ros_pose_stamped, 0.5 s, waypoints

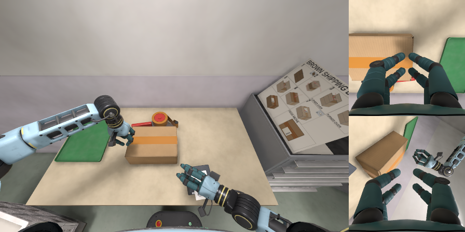R 289 -38 207, 58 79 -22, -27 44 86, 24, tips 19 -20 131, 19 20 131, -19 20 131, -19 -20 131. L 436 229 188, 0 0 -100, -1 100 0, 6, tips 18 11 131, 19 -11 131, -19 -10 131, -19 11 131. Base. Head 0 50. Camera 130 0 726, 65 0 -76, 0 -100 0
right_pose: {position: {x: 0.2894, y: -0.0377, z: 0.2069}, orientation: {x: 0.053, y: 0.780, z: 0.528, w: 0.333}}
right_gripper: {position: 0.0238}
right_thumb: {thumb_x: 0.0186, thumb_y: -0.0200, thumb_z: 0.1312}
right_index: {index_x: 0.0186, index_y: 0.0200, index_z: 0.1310}
right_middle: {middle_x: -0.0186, middle_y: 0.0204, middle_z: 0.1312}
right_ring: {ring_x: -0.0186, ring_y: -0.0204, ring_z: 0.1312}
left_pose: {position: {x: 0.4364, y: 0.2292, z: 0.1881}, orientation: {x: 0.004, y: -1.000, z: 0.000, w: 0.000}}
left_gripper: {position: 0.0057}
left_thumb: {thumb_x: 0.0185, thumb_y: 0.0108, thumb_z: 0.1311}
left_index: {index_x: 0.0186, index_y: -0.0111, index_z: 0.1310}
left_middle: {middle_x: -0.0186, middle_y: -0.0105, middle_z: 0.1310}
left_ring: {ring_x: -0.0186, ring_y: 0.0108, ring_z: 0.1309}
base: {forward: 0.0000, left: 0.0000, turn_left: 0.000}
head: {pan: 0.000, tilt: 0.865}

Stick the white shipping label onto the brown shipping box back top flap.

right_pose: {position: {x: 0.1894, y: -0.1077, z: 0.1369}, orientation: {x: 0.421, y: 0.655, z: 0.496, w: 0.385}}
right_gripper: {position: 0.0242}
right_thumb: {thumb_x: 0.0185, thumb_y: -0.0204, thumb_z: 0.1312}
right_index: {index_x: 0.0186, index_y: 0.0203, index_z: 0.1311}
right_middle: {middle_x: -0.0186, middle_y: 0.0206, middle_z: 0.1309}
right_ring: {ring_x: -0.0186, ring_y: -0.0205, ring_z: 0.1309}
left_pose: {position: {x: 0.4366, y: 0.2296, z: 0.1891}, orientation: {x: -0.001, y: -1.000, z: -0.001, w: 0.002}}
left_thumb: {thumb_x: 0.0185, thumb_y: 0.0112, thumb_z: 0.1303}
left_index: {index_x: 0.0186, index_y: -0.0113, index_z: 0.1314}
left_middle: {middle_x: -0.0186, middle_y: -0.0109, middle_z: 0.1311}
left_ring: {ring_x: -0.0186, ring_y: 0.0112, ring_z: 0.1311}
base: {forward: -0.0002, left: -0.0003, turn_left: 0.000}
